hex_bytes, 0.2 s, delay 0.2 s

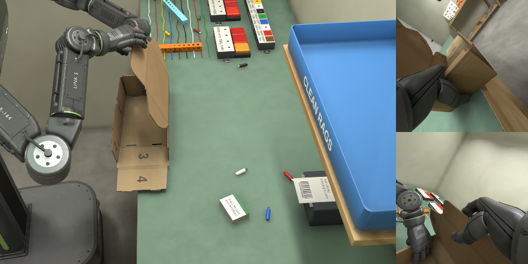R -183 721 1014, 29 85 44, 75 -49 45, 36, tips 13 16 105, 18 66 105, 4 64 105, -10 64 102, -23 65 92. L -165 958 1097, 19 98 -8, -11 11 99, 11, tips 11 -27 104, 17 -50 104, 4 -51 105, -11 -52 102, -24 -52 92. Base. Camera 1835, 0 72 69, 100 0 0

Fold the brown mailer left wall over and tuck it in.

91E6C09766447BD7009348008008008007EC8018008008008008008008008008008037FD7FD800800800FFF800800800800800800800800800800800800800800800800800800
